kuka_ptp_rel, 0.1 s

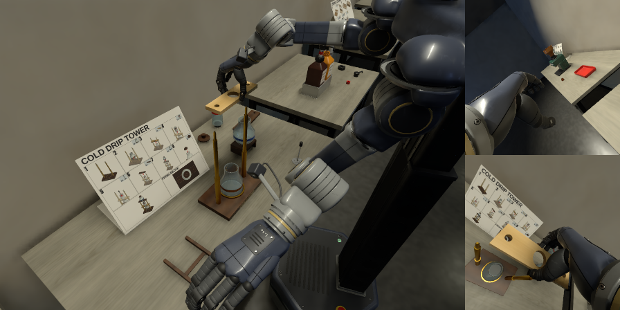R joints 7 85 -73 96 46 -114 90, 485 -5 391, 1 -3 -100, 95 -30 2, 52, tips 17 8 125, 21 75 125, 4 74 126, -12 92 122, -27 93 108. L joints -3 28 67 124 -4 -71 -24, 352 556 350, 29 38 -88, -50 -72 -48, 74, tips 15 -2 124, 21 -91 126, 4 -92 125, -12 -92 122, -28 -93 107. Torso joints 678. Base. Camera 279 718 794, 20 -72 -66, -96 -27 0

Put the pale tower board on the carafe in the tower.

R: PTP_REL {A1 -2.76, A2 1.79, A3 -3.32, A4 -2.33, A5 2.15, A6 1.82, A7 3.14}
R: GRIP(36.8)
L: PTP_REL {A1 -0.33, A2 -0.44, A3 0.33, A4 -0.08, A5 0.24, A6 0.38, A7 0.21}
L: GRIP(74.1)
SET_torso({t1 1.8})
